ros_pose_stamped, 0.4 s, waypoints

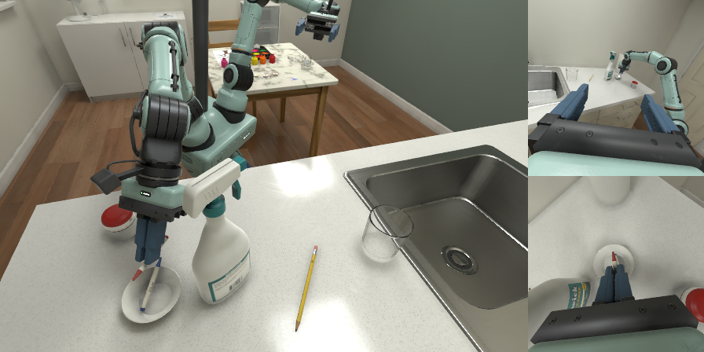R 293 -652 97, 10 -55 -83, -98 -19 0, 7. L 279 92 282, 14 -99 -7, -99 -15 8, 94. Camera 579 -776 487, -36 66 -66, 87 48 1
right_pose: {position: {x: 0.2931, y: -0.6516, z: 0.0970}, orientation: {x: 0.738, y: -0.608, z: 0.224, w: 0.187}}
right_gripper: {position: 0.0066}
left_pose: {position: {x: 0.2788, y: 0.0918, z: 0.2820}, orientation: {x: 0.572, y: -0.456, z: 0.496, w: 0.468}}
left_gripper: {position: 0.0940}

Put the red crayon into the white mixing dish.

right_pose: {position: {x: 0.3227, y: -0.6890, z: 0.0727}, orientation: {x: 0.804, y: -0.509, z: 0.260, w: 0.161}}
right_gripper: {position: 0.0000}
left_pose: {position: {x: 0.2789, y: 0.0915, z: 0.2822}, orientation: {x: 0.571, y: -0.456, z: 0.496, w: 0.469}}
